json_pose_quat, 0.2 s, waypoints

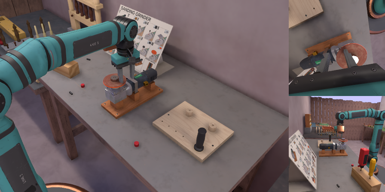R 449 372 175, 0 0 -100, -92 -39 0, 44. Base. Camera 341 -538 810, 16 76 -63, 98 -20 0
{"arm": {"position": [0.449, 0.372, 0.175], "rotation": [0.000, -0.833, 0.553, 0.001], "gripper": 0.044}, "base": [0.000, 0.000, 0.000]}

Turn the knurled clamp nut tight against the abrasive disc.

{"arm": {"position": [0.416, 0.357, 0.176], "rotation": [0.000, -0.833, 0.553, 0.000]}}
